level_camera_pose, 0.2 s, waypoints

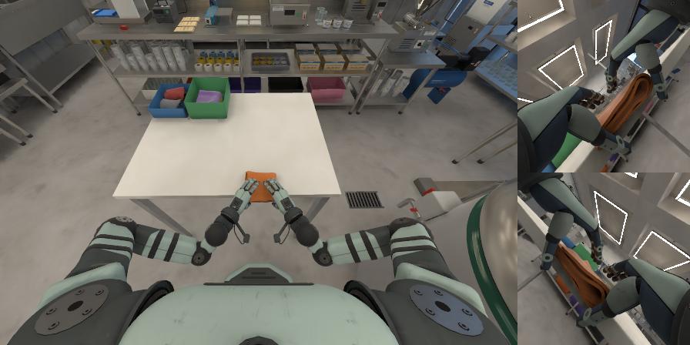R 44 599 305, -37 66 65, -32 -75 58, 81, tips 12 -9 103, 18 87 105, 3 87 105, -10 88 102. L -23 597 304, 37 66 65, -33 75 -58, 81, tips 13 9 104, 18 -88 105, 3 -88 105, -11 -88 102. Base. Head 0 56. Camera 1410, 0 83 56, 100 0 0
R511650326463566565468425558081t500500500i500500500m500500500r500500500 L494649326537566565467575442081t500500500i500500500m500500500r500500500 B500500500 E500500

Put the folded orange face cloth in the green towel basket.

R510648328462566565468425558081 L495648328538566565467575442081
